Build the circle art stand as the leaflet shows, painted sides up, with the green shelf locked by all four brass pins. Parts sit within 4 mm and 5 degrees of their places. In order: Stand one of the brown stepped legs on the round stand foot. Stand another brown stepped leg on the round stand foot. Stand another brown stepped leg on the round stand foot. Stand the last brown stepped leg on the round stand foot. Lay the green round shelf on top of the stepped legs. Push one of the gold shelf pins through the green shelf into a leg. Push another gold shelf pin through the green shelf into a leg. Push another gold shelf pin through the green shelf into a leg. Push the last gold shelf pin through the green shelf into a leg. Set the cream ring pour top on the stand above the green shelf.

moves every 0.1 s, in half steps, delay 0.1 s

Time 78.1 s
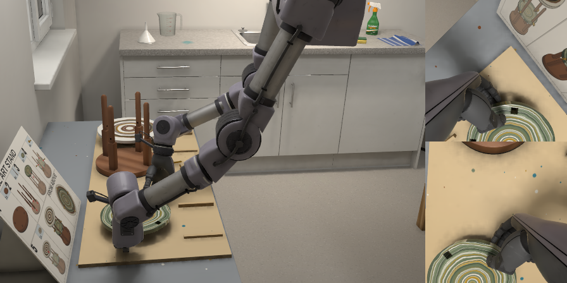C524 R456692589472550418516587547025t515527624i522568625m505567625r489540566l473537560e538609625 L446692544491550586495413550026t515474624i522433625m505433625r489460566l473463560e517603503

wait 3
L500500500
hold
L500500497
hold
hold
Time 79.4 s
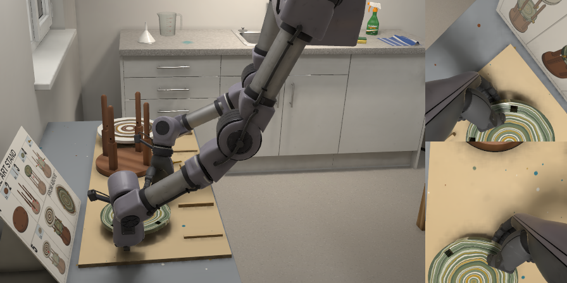C524 R456692588472550418516587547019t515530624i522565625m505564625r489540566l473537560e537609624 L446692544491550586495413550019t515470624i522436625m505436625r489460566l473463560e517603503

Rt500504500i500495500m500495500 Lt500496500i500505500m500505500
Ri500495500m500498500 Lt500496500i500505500m500505500
Rt500504500i500499500m500500499 Lt500499499i500501499m500501499
Rt501511496i500494498m500493497r500500498l500500499 Lt501487495i499507497m500506496r500500498l500500498
Rt502523491i499487495m500487494r500500497l500500497 Lt503474489i499513495m500512493r500500497l500500497
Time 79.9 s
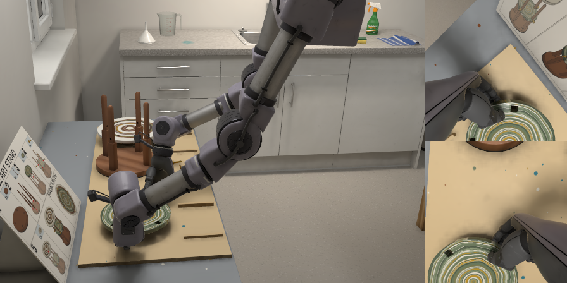C524 R456692588472550418516587547012t515534625i522561626m505561625r489540566l473537560e537609624 L446692544491550586495413550013t515467624i522440625m505440626r489460566l473463560e517603503

Rt504532484i499482492m500482491r500500497 L500500500t504467484i499517493m500517491r500500497
R500496500r500500497l500500497 L500496500t504469485m500516492r500500497l500500497
R501480501i499482493m500483492r500500497l500500498 L500480500t504470486r500500497
R501460501r500500497l500500498 L500460497i499517493r500500497l500500498
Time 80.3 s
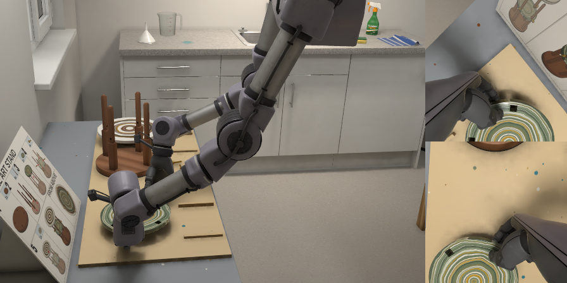C524 R456692588472550418516587547008t515537623i522560625m505560625r489540563l473537557e537609624 L446692544491550586495413550008t515463623i522440625m505440625r489460563l473463557e518603503

R501434501t504529486m500482491r500500497l500500498 L499434499m500516492r500500497l500500498
R499414501 L499414499
R499400501r500501497l500501498 L499398499r500499497l500499498
R499394501 L500394500
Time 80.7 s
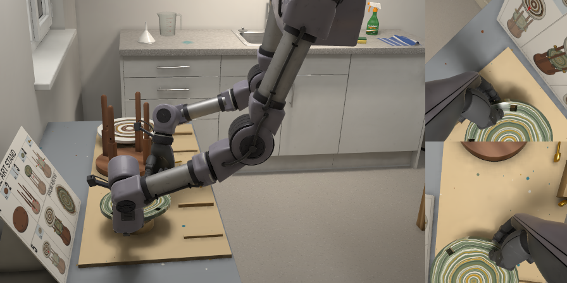C524 R456680588472550418516587547008t515537623i522560625m505559625r489540559l473537554e543609626 L446680544491550586494413550008t515464623i522440625m505441625r489460559l473463554e525606503

R499390501 L499390499
R500392503m500483491r500501499l500501498 L497392500r500499499l500499498
R499392501 L499392499
R500392503 L500392500
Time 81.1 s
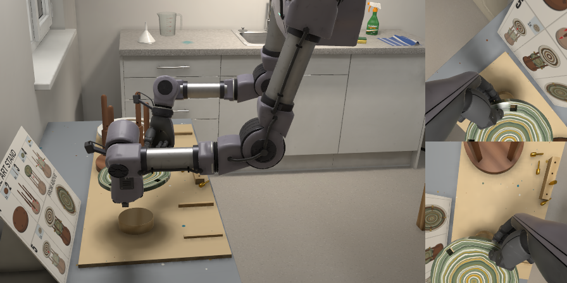C524 R456658588472550418516587547008t515537623i522560625m505559625r488541557l473539552e546609628 L446658544490550586494414550008t515464623i522440625m505441625r488459557l473461552e530607502

R499394501r500501499l500501499 L499392499
R499398501 L497398500
R499412501 L499412499
R500428503 L497428500
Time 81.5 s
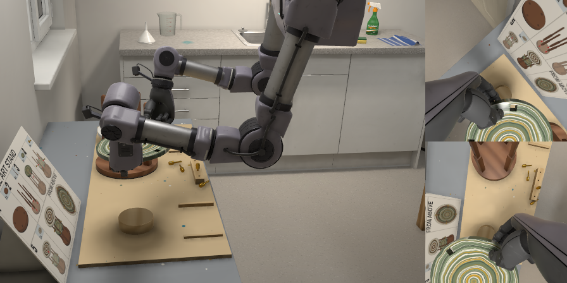C524 R456636588472550418516587547008t515537623i522560625m505559625r488543556l472540551e543609631 L446636544490550586494414550008t515464623i522440625m505441625r488458556l472461551e528607502

R501456501 L499456499
hold
hold
R499500501
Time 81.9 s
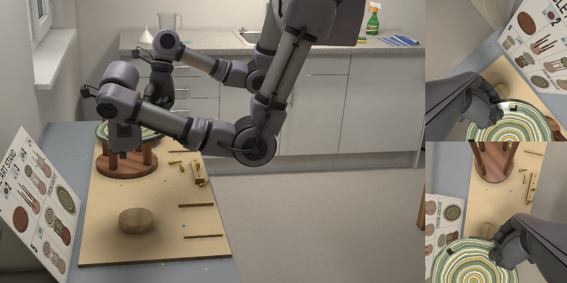C524 R456626588472550418516587547007t515537623i522560625m505559625r488543556l472540550e540608633 L446626544491550586494413550008t515464623i522440625m505441625r488458556l472461551e525606502

hold
B500496501
B501488503
B502479506
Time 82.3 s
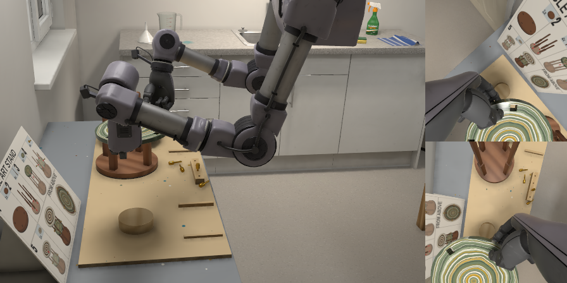C524 R456626588472549418516587547007t515537623i522560625m505559625r488543556l472540550e540608633 L446627544491550586494413550008t515464623i522440625m505441625r488458556l472461551e525606502

B503470508
B503462510
B504454512
B505448514
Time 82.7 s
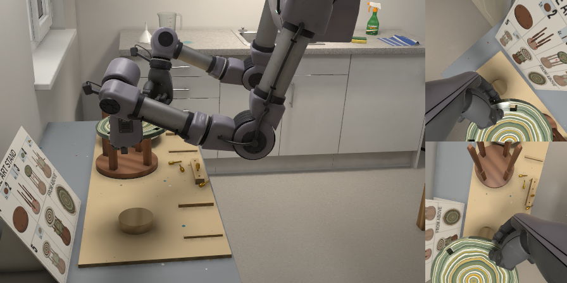C524 R454626599474549417515587547007t515537623i522560625m505559625r488543556l472540550e536608649 L445627555489550586493413549008t515464623i522440625m505441625r488458556l472461551e525606517

B505442515
B506436517
Ri498481492 B506432518
B507429518
